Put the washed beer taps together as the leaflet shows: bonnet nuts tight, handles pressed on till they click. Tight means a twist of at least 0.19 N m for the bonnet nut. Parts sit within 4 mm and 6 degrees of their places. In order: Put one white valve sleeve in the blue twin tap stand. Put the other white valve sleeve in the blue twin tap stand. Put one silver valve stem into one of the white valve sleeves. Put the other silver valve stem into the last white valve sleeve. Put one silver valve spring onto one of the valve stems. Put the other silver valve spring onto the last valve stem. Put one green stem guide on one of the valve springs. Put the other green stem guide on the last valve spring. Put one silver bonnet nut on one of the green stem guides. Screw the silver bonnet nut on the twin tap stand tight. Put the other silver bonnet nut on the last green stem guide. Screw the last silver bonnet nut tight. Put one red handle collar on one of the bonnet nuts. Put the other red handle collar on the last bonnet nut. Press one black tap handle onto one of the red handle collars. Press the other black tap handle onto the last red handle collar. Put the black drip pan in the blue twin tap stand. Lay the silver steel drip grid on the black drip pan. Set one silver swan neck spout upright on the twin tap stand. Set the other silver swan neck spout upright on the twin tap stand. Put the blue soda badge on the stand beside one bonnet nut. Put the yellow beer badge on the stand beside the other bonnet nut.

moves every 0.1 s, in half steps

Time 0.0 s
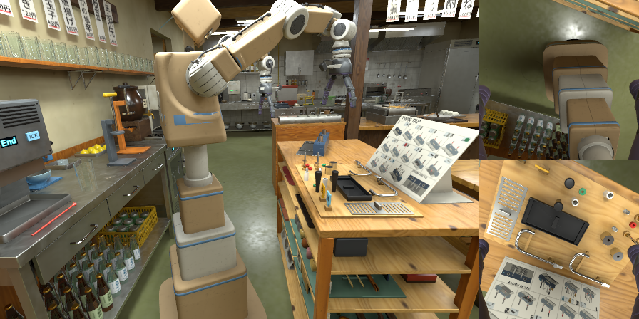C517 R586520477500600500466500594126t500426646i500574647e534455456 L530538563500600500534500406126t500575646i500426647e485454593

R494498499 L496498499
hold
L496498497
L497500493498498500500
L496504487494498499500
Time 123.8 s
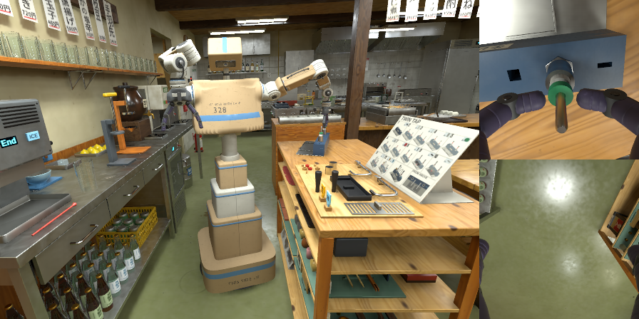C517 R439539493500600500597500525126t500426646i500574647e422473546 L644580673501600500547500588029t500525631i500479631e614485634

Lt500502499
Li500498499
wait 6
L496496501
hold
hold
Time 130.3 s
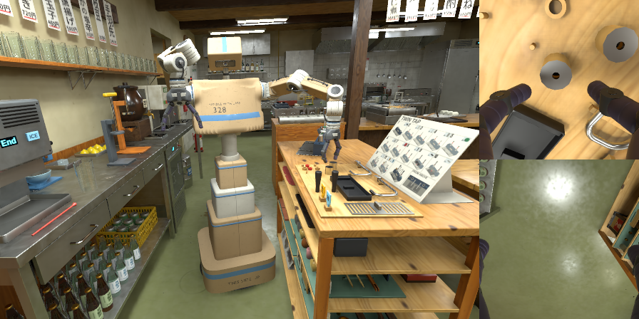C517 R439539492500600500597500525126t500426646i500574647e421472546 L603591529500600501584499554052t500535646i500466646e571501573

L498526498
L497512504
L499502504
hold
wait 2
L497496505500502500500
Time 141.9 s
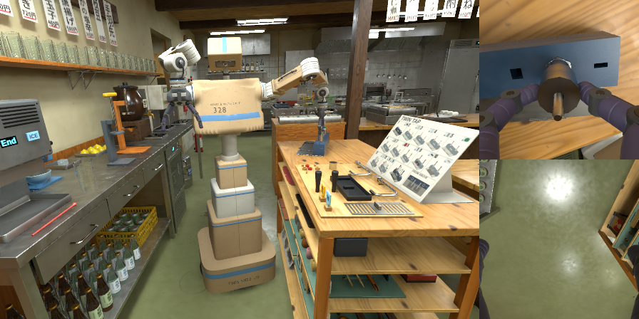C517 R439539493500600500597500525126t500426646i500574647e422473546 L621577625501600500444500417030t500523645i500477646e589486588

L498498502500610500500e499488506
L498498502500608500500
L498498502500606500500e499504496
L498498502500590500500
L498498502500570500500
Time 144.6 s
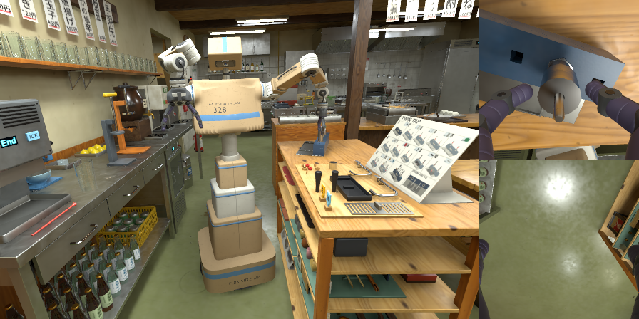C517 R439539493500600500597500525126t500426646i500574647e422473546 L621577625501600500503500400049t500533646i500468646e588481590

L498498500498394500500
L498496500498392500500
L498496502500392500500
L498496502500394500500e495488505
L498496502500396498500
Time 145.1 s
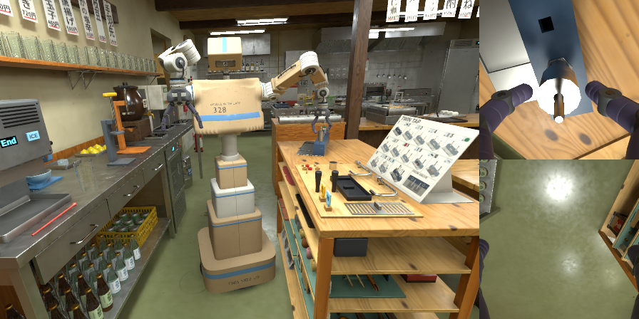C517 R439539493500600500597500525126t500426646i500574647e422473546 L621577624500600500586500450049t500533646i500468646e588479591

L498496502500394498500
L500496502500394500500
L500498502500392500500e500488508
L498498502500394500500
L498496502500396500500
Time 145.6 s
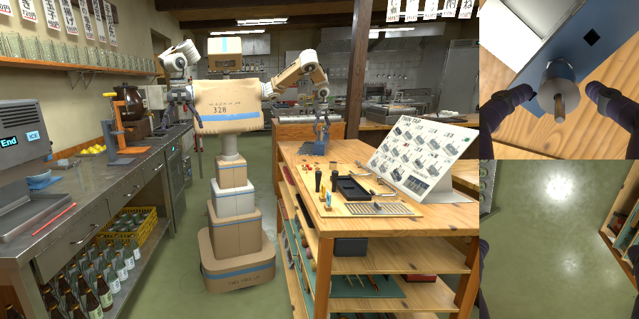C517 R439539493500600500597500525126t500426646i500574647e422473546 L621577624500600501589500546049t500533646i500468646e588476593

L498496502500396500500
L498496502498394500500
L498496502500396498500
L498498502500394500500
L498498502498396500500e501486515
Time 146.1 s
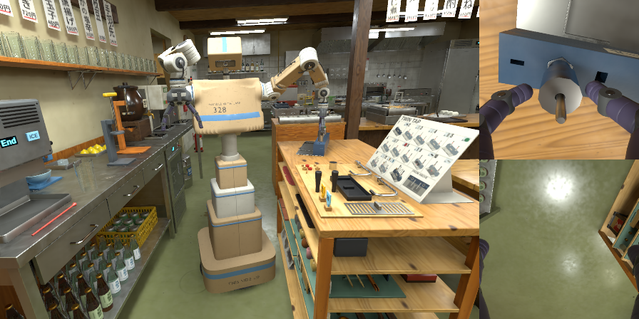C517 R439539493500600500597500525126t500426646i500574647e422473546 L621577624499600500508500600049t500533646i500468646e588473595

L497496504500394500500
L497496504500394500500
L498496502500398498500
L498496502500412498500
L498496502498432500500t500496500i500504500
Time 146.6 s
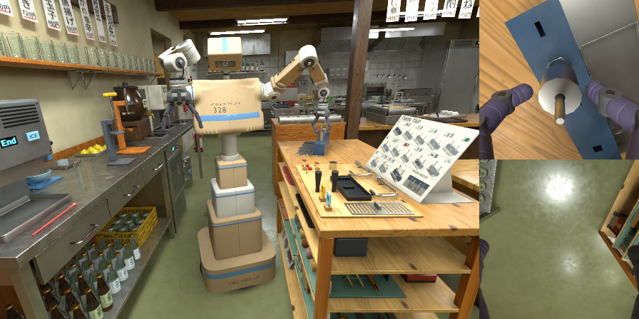C517 R439539493500600500597500525126t500426646i500574647e422473546 L621577624500600500426500567048t500533646i500468646e588470598

L498498502498462500500
L498498502500488500500t500496500i500504500
Lt500496500i500504500
Lt500496500i500504500
Lt500496500i500504500
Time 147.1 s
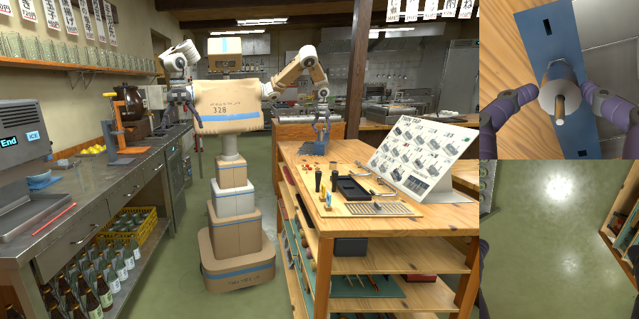C517 R439539493500600500597500525126t500426646i500574647e422473546 L621577624500600500419500559036t500527646i500474646e588470599

Lt500501500i500504500
Li500504500
Lt500489497i500514496
Lt500477492i500530487
L497496504500504500500t500475491i500532485
L498496502500526500500t500479493i500529488
L498496502500554500500t500479492i500530487
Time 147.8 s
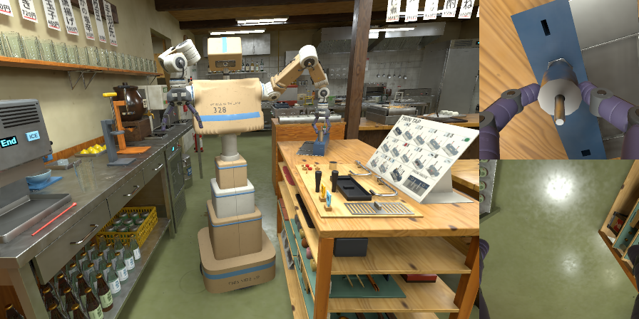C517 R439539493500600500597500525126t500426646i500574647e422473546 L621577624499600500424500565031t500525645i500477646e588470599

L498496502500580500500e497504493
L498496502500596500500
L498496502500604500500t500476491i500534485
L498496502500608500500t500473489i500537481
L498496502500604500500t500471487i500541478
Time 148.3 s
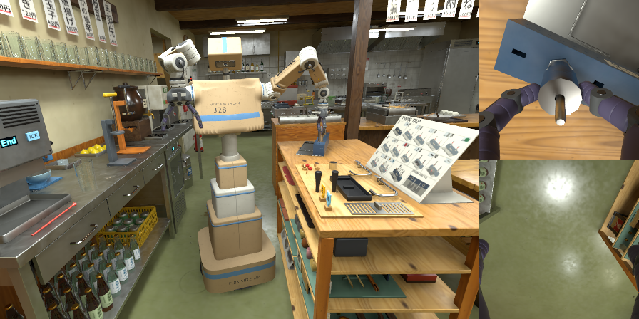C517 R439539493500600500597500525126t500426646i500574647e422473546 L621577624499600500505500600031t500525645i500477646e588473596

L498496502500604500500
L498496502500608500500e496508489
L498496502500606500500
L498496502500604500500
L498496502500606500500
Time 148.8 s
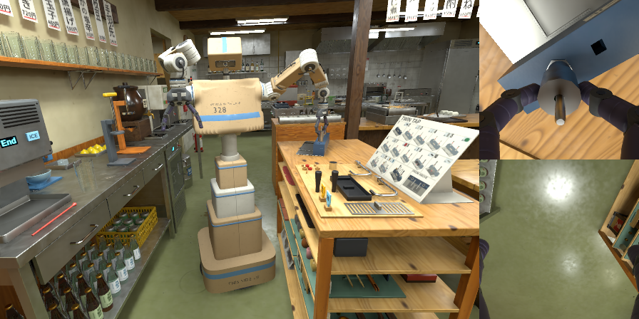C517 R439539493500600500597500525126t500426646i500574647e422473546 L621578624500600501586500551031t500524645i500477646e588476594

L498496502500608500500
L497496504500606500500e498506491
L497496504500604500500
L497496504500608500500
L498496502500606500500
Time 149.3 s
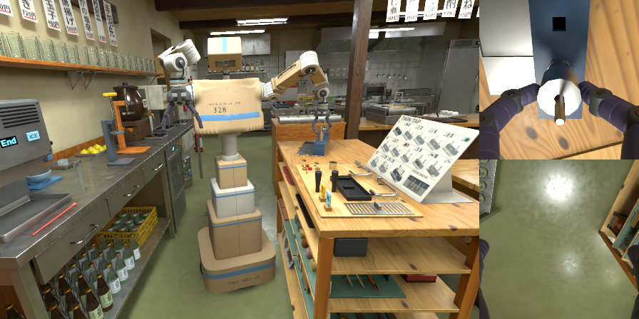C517 R439539493500600500597500525126t500426646i500574647e422473546 L621578625500600501588500453031t500524645i500477646e588479591

L497496504500604500500
L497496504500604500500
L497496504500608500500e499506496
L498496502500604500500
L498496502500606500500
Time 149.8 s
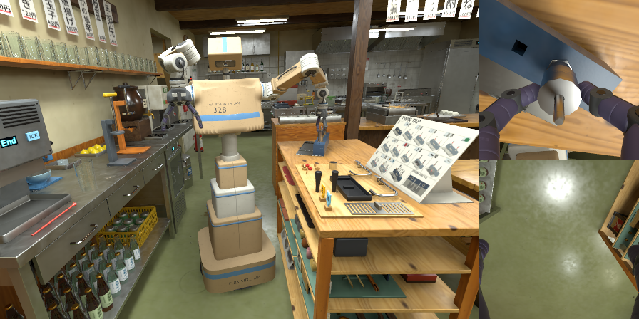C517 R439539493500600500597500525126t500426646i500574647e422473546 L621578625501600500508500400031t500524645i500477646e588481590

L500496502500604500500
L500496502500606500500
L498496502500606500500e500506498
L500496502500606500500
L500496502500606500500
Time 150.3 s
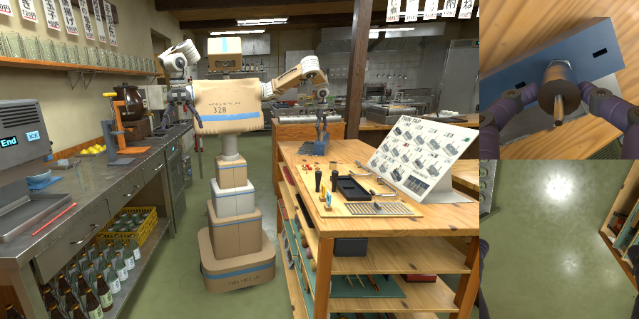C517 R439539493500600500597500525126t500426646i500574647e422473546 L621578625501600500420500440031t500524645i500477646e589484589

L498496502500604500500
L498496502500590500500
L498496502500568500500
L498496502500538500500
hold
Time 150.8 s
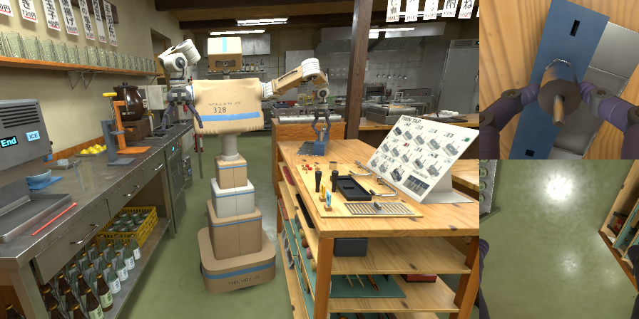C517 R439539493500600500597500525126t500426646i500574647e422473546 L621578624500600500400500507031t500524645i500477646e589486588

hold
Lt500478492i500532486
Lt500492498i500512497
Lt500501500i500499500
Lt500503500i500497500
Lt500504500i500496500
Lt500507500i500492500
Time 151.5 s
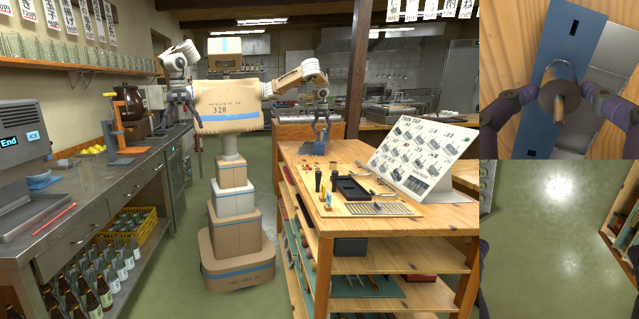C517 R439539493500600500597500525126t500426646i500574647e422473546 L621578624500600500400500507038t500528646i500474646e589486588

Li500494500
Lt500503500
L498496502500496500500
L498496502500474500500
L498496502500448500500
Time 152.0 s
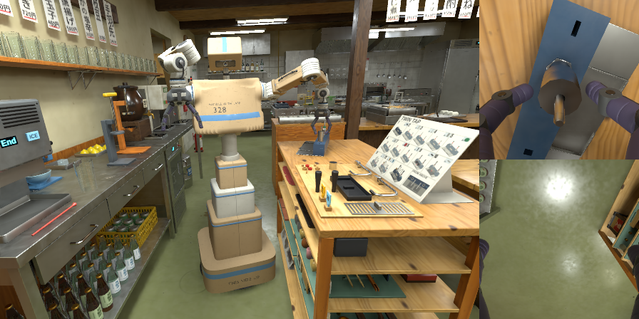C517 R439539493500600500597500525126t500426646i500574647e422473546 L621578624500600500400500499049t500533646i500468646e589486588

L497496504500420500500e495486503
L497496504498402498500
L497498504498396498500
L498498502500396500500
L498496502500396500500
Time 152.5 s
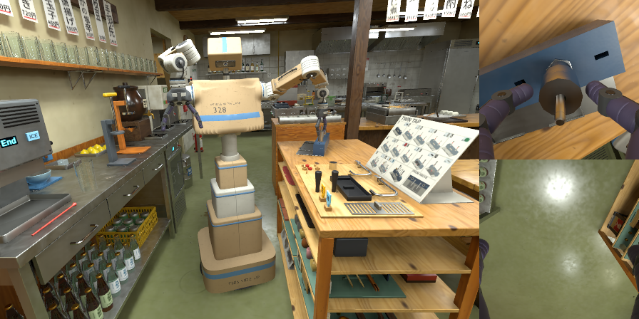C517 R439539493500600500597500525126t500426646i500574647e422473546 L621578625501600500439500421049t500533646i500468646e589483589

L496496501500396500500
L496496501500394500500e493488503
L498496502500396498500
L498496502500394498500
L496498501500394500500
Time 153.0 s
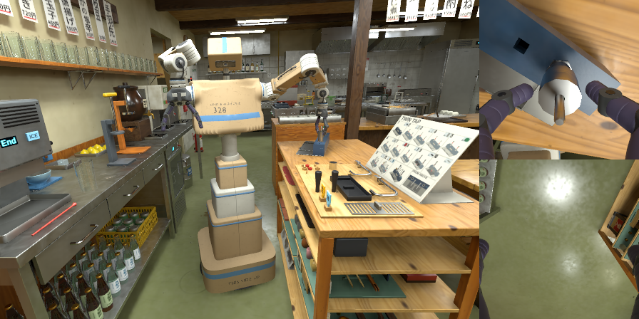C517 R439539493500600500597500525126t500426646i500574647e422473546 L621578625501600501534500406049t500533646i500468646e588481590

L496498501498396500500
L498496502498394500500e497486505
L498496502500394500500
L498496502500394500500
L498496502500394500500
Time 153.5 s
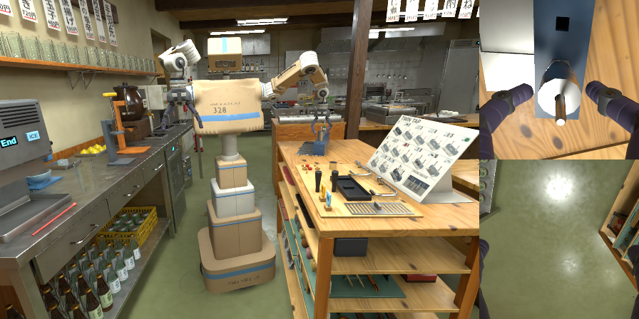C517 R439539493500600500597500525126t500426646i500574647e422473546 L621578625500600501598500479049t500533646i500468646e588478592

L498498502500396500500e497488504
L498498502500396500500
L498496502500396500500
L498496502500394498500
L498496500500394498500
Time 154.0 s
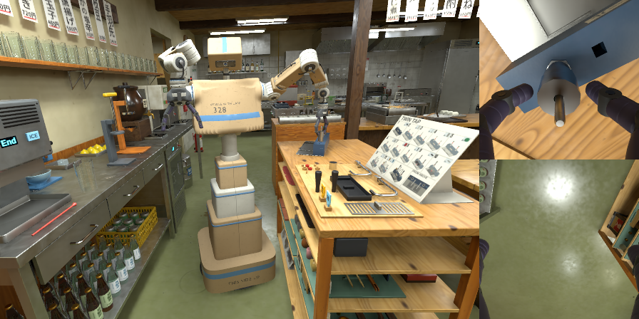C517 R439539493500600500597500525126t500426646i500574647e422473546 L621578624500600501571499571049t500533646i500468646e588475594

L498496502500394500500e500486512
L498496502498394500500
L500496502498396500500
L500498502500396500500
L498498502500396500500
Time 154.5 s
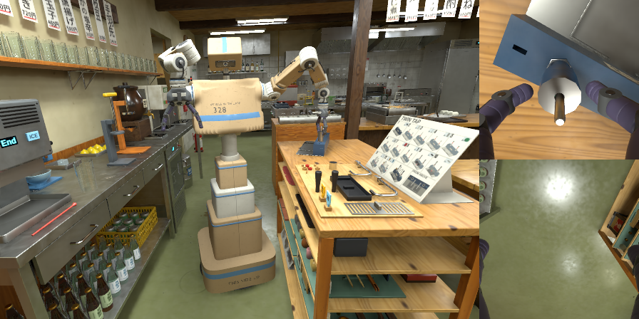C517 R439539493500600500597500525126t500426646i500574647e422473546 L621578624500600500477500597049t500533646i500468646e588472597

L498496502500398500500
L497496504500410500500
L498496502500432498500t500496500i500504500
L498498502500462498500
Lt500496500i500505500
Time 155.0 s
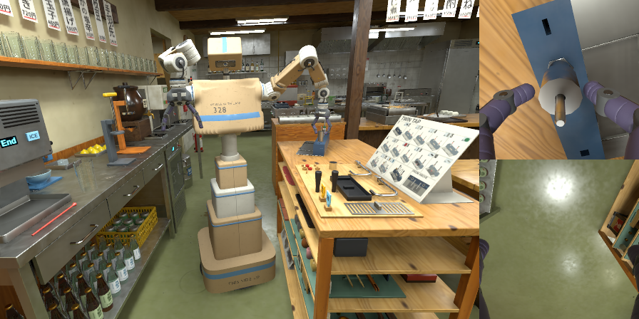C517 R439539493500600500597500525126t500426646i500574647e422473546 L621578624500600500420500559043t500530646i500470646e588471599

Lt500496500i500504500
Lt500496500i500504500
Lt500496500i500504500
Lt500501500i500504500
L498496502t500499500i500501500
Lt500488497i500516495
Lt500476492i500531487
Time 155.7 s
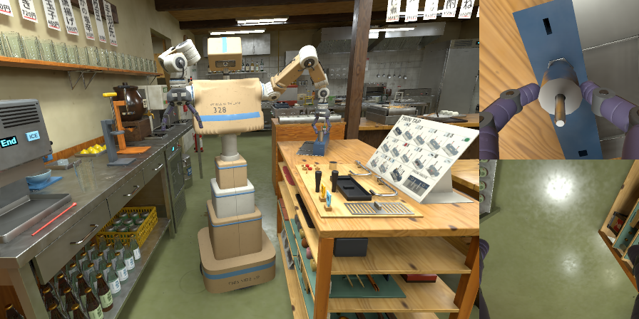C517 R439539493500600500597500525126t500426646i500574647e422473546 L621578624500600500419500559034t500526646i500476646e588471599

L498496502498504500500t500470486i500541478
L498496502498526500500
L498496502500554500500t500470486i500541478e498502498
L498496500502580500500
L498496500500596500500t500471487
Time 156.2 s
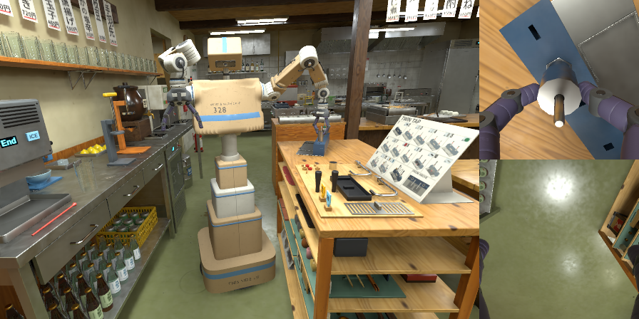C517 R439539493500600500597500525126t500426646i500574647e422473546 L621578624500600500447500585030t500524645i500477646e588471598

L498496502500604500500
L498496502500608500500
L496496501500606500500
L496496501500606500500e496508489
L496496501502608500500
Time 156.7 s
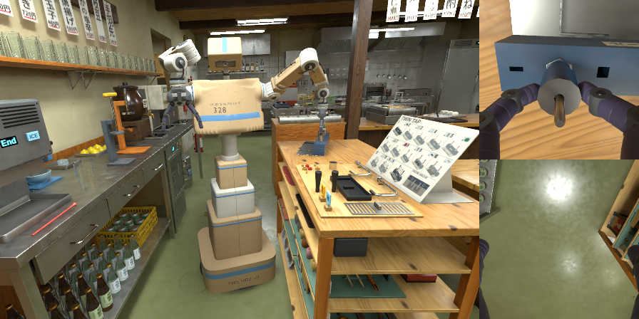C517 R439539493500600500597500525126t500426646i500574647e422473546 L621578624500600500542500591030t500524645i500477646e588474595

L496496501502608500500
L498496502500606500500
L497496504500606500500e498508491
L497496504500606500500
L497496504500604500500
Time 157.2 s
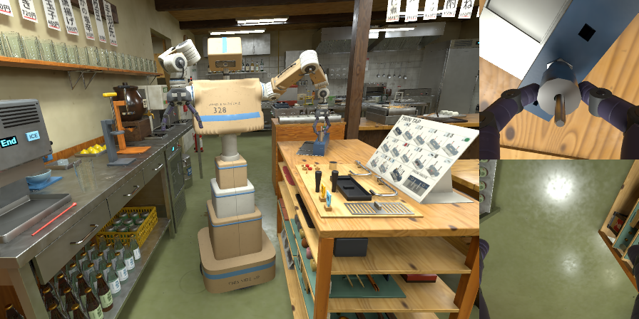C517 R439539493500600500597500525126t500426646i500574647e422473546 L621578624500600501599500512030t500524645i500477646e588477593

L497496504500606498500
L497496504500606498500
L497496504500606500500e498508491
L497496504500606500500
L497496504500606500500
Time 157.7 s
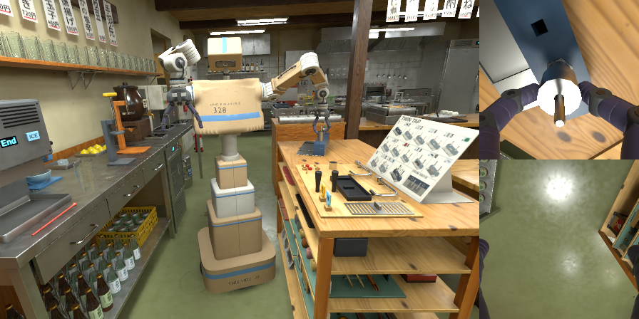C517 R439539493500600500597500525126t500426646i500574647e422473546 L621578624500600500564500423030t500524645i500477646e588480591

L499496504500608500500
L499496504500604500500e501506496
L499496504500606498500
L500496502500604500500
L500496502500606500500
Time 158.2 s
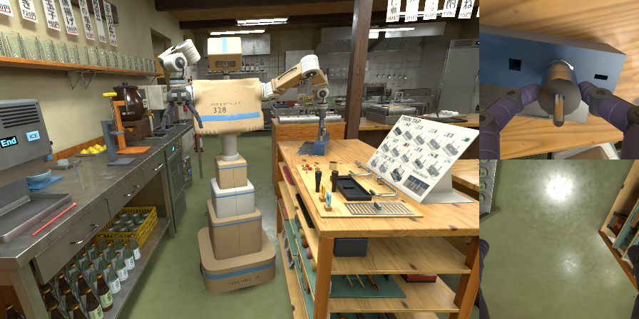C517 R439539493500600500597500525126t500426646i500574647e422473546 L621578625500600500468500405030t500524645i500477646e589483589

L500496502500606500500
L500496502500606500500
L500496502500604500500e500504498
L500496502498602500500
L500496502500588500500
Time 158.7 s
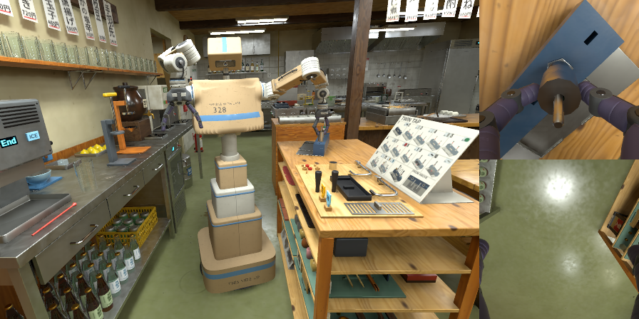C517 R439539493500600500597500525126t500426646i500574647e422473546 L621578625500600500403500475030t500524645i500477646e590485589

L500496502500570500500
L498496500500538500500
hold
hold
Lt500478491i500533485
Lt500492498i500512497
